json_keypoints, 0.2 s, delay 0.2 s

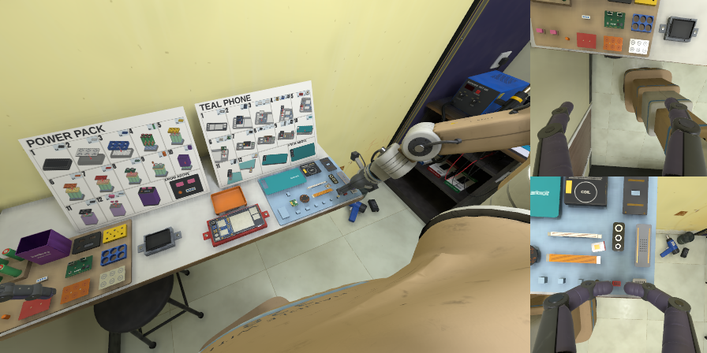R 310 -505 32, 34 -5 -94, -14 -99 0, 13, tips 0 -15 130, 0 14 130. L 329 307 236, 0 0 -100, 0 -100 0, 126, tips 0 75 146, 0 -74 147. Base. Head -30 50. Camera 84 -40 617, 56 -33 -76, -51 -86 0
{"right": {"points": [269.0, -499.6, 145.1, 312.1, -489.1, 32.4, 307.6, -521.8, 32.5], "thumb": [0.0, -15.3, 129.8], "index": [0.0, 14.3, 130.5]}, "left": {"points": [328.9, 306.7, 355.8, 328.6, 233.7, 235.7, 328.6, 379.8, 235.8], "thumb": [0.0, 74.6, 146.0], "index": [0.0, -74.0, 146.6]}, "base": [0.0, 0.0, 0.000], "head": [-0.531, 0.868]}

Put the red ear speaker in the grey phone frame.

{"right": {"points": [269.8, -496.7, 145.4, 312.9, -486.0, 32.7, 308.3, -519.2, 32.8], "thumb": [0.0, -15.2, 130.0], "index": [0.0, 14.8, 130.5]}, "left": {"points": [329.1, 306.8, 355.7, 328.7, 233.7, 235.8, 328.7, 379.8, 235.7]}}
